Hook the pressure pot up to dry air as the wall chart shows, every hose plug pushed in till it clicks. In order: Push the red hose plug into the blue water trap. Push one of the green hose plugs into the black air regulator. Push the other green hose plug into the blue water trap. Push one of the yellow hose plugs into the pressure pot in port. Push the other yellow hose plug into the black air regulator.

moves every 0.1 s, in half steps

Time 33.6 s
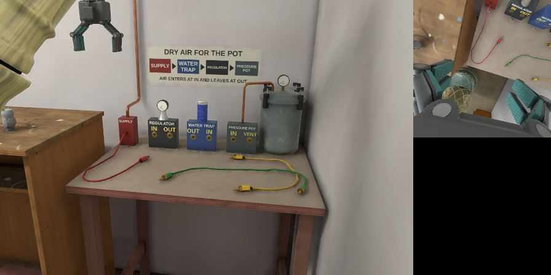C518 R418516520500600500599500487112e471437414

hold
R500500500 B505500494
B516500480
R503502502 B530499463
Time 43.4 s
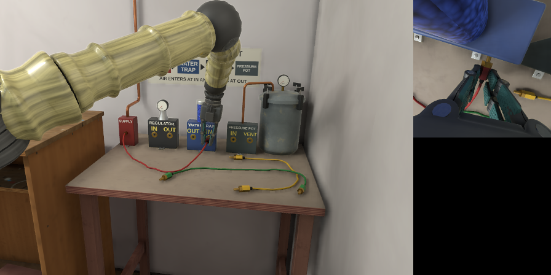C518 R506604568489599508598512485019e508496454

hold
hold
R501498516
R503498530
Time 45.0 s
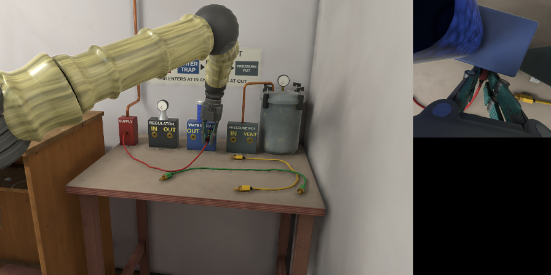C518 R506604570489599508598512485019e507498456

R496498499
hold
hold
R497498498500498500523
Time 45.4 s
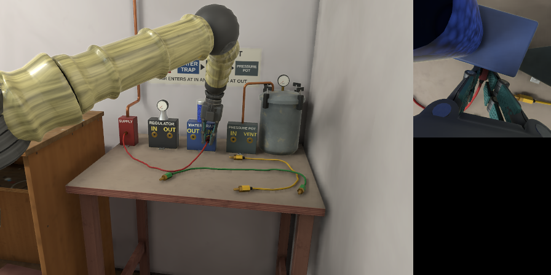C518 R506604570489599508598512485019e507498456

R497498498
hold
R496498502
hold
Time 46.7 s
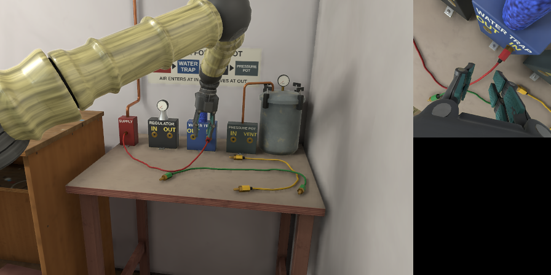C518 R500592556489599504596510526042e512490444

R465492439501410496500
R465496444502410497500e525506464
R465500446501410498500e525514466
R468502449501408498500e522512471
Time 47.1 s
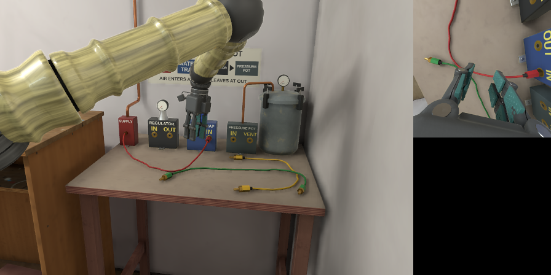C518 R493591544490600499557507582042e518490436

R470502450502410497500e520508470
R468500449502412497500e520508470
R467498448503410500500e520510470
R467500448503410500500e520510467
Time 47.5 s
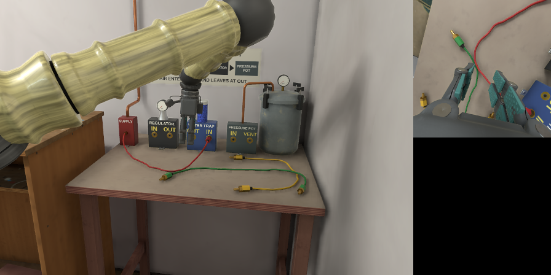C518 R486591533494600496491504600042e522491429

R466504445504410501500e520512467
R463504442503412502500e519510464
R461512438500414503500e520516467
R463524440502424501500e519520472
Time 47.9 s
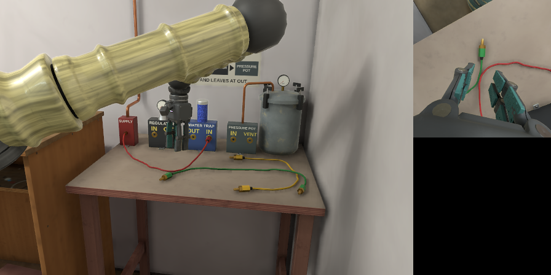C518 R478594519496600495431501573042e527494421

R474538455502450501500e513520482
R483546472499478502500e508518496
R491538488499494502500e504518505
R497524500
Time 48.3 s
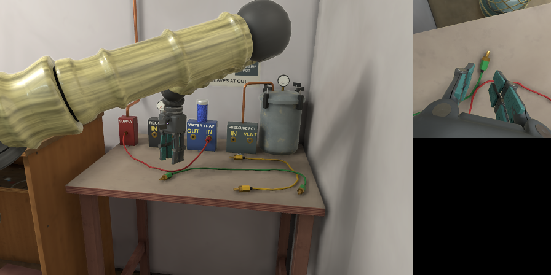C518 R475602514496600495420500560042e529498419

R499514502
R500506500
R500502500
hold
hold
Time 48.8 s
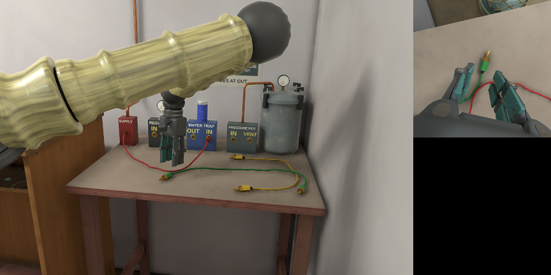C518 R475604514496600495420500560042e529499420

R498518496500500500492
R496536495
R498548496
R500548497
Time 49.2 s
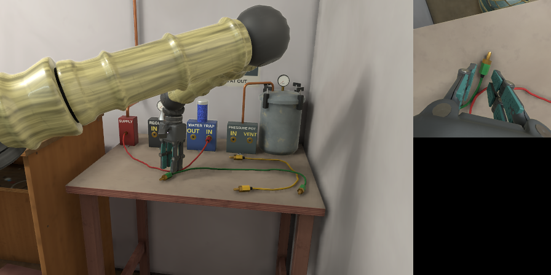C518 R475611513496600494420500560034e529501422

R500536497e504518505
R498520499e503514502
hold
hold
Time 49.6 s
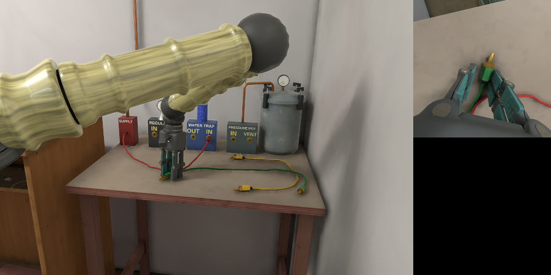C518 R475616513496600495420500560034e529504423

R499500502500500500466
hold
hold
hold
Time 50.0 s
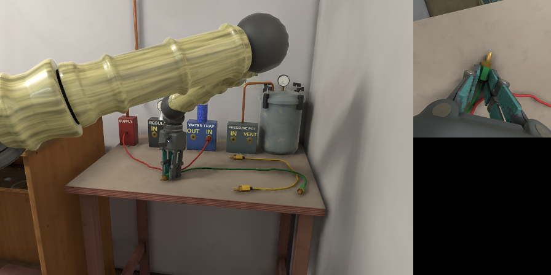C518 R475616513496600495420500560020e529504423

hold
hold
R499480502
R496460505500504500500
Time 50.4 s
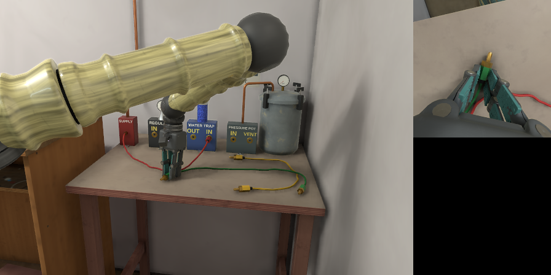C518 R475615513496600495420500560019e529503422

R487448518500524500500
R478448533502550501500e488478513
R470464550503570502500e482482527
R467482558503584502500e476478539
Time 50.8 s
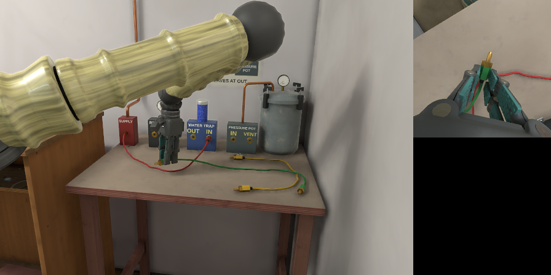C518 R470605520494600498446498584019e526498425

R467492558503588502500e472478544
R468496553506590502500e472478541
R470498550504590501500e469474542
R471498548504590501500e464472545
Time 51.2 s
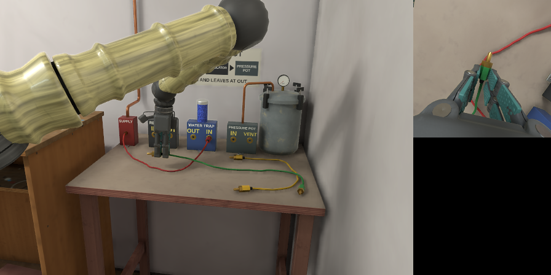C518 R464604532493600505511496599019e519493435

R471500548504592498500e456466549
R472500547504592498500e448462553
R471498548504590498500e443464557
R470498547502590497500e436468562
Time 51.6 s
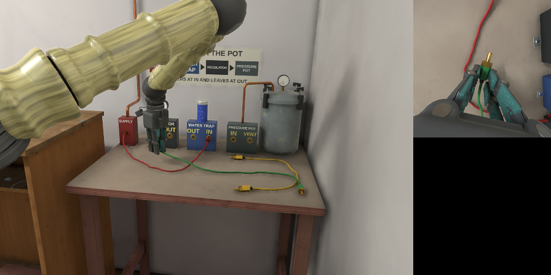C518 R458604543500599510572493569019e508485447

R469500552504592495500e427470568
R467500558502590494500e420474570
R463498567501588496500e413484577
R461500573500582497500e414496575
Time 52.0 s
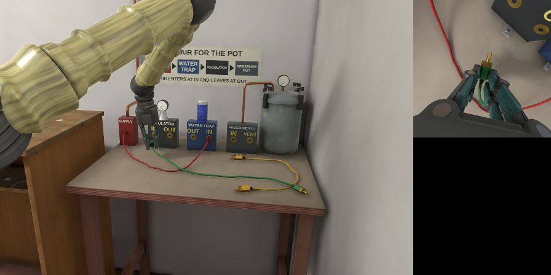C518 R450604556511599507599489507019e491480463

R466500572501550498500e433514563
R477500565501516498500e458522543
R491498546e478520526
R498498529
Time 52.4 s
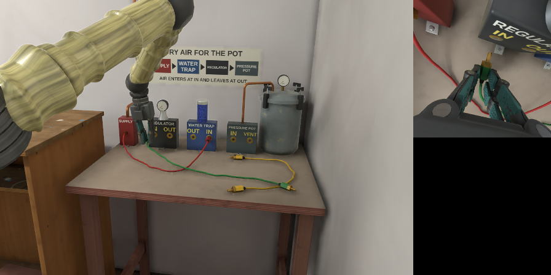C518 R445604570513599504598487485019e480484474

R501500516
R501498508
hold
hold
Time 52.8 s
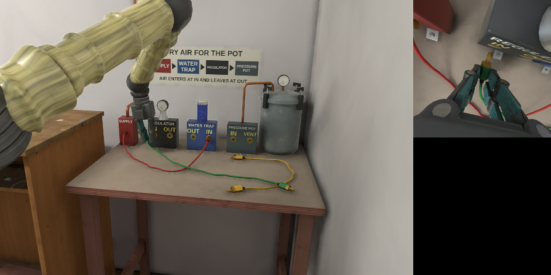C518 R445604573513599505598488485019e479485475

hold
R499500502
hold
R502498504
R507496508
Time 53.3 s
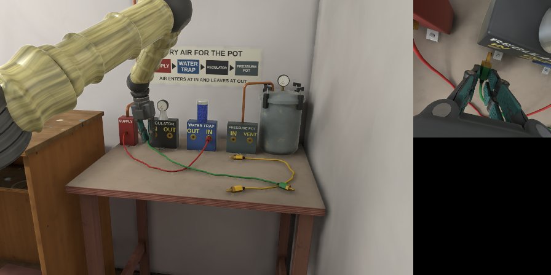C518 R446604573513599505598488485019e479486475

R506498509
R503500512
R501500518
R500498520
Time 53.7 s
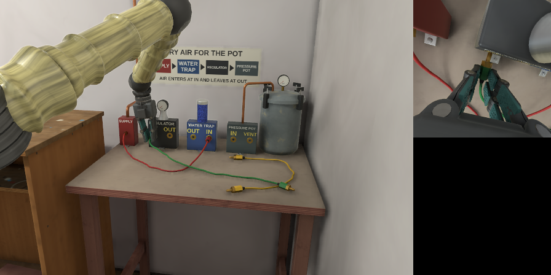C518 R447604576513599505598488485019e478487476

R500498513
hold
hold
R502498517
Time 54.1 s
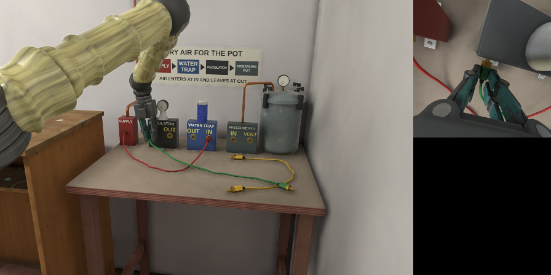C518 R447603577513599505598488485019e477488477

R504498531
R503500530e494518511
R504500525
hold
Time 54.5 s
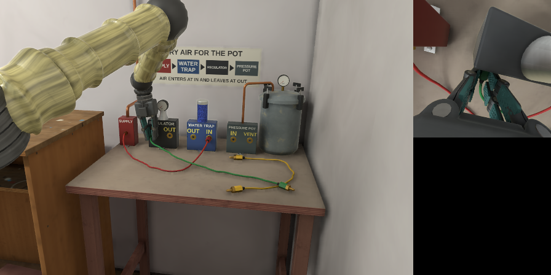C518 R447603580513599502598487485019e476491479

hold
hold
R503500510
R501500498
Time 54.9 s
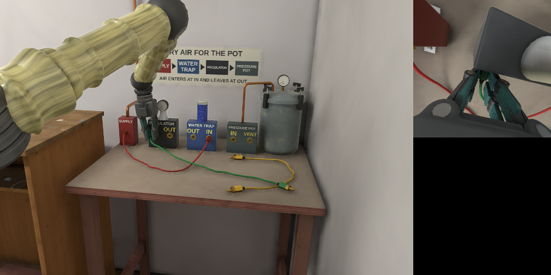C518 R447603580513599503598487485019e476491479

R501500496
hold
hold
R498498499502500501523
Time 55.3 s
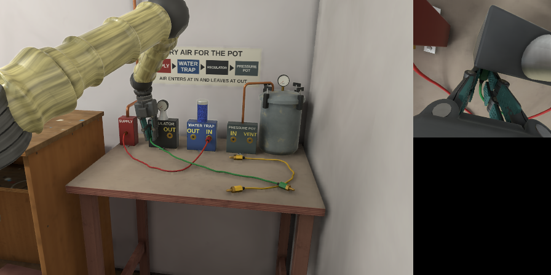C518 R447603580513599505598488485019e476489478

hold
hold
R498500499
hold
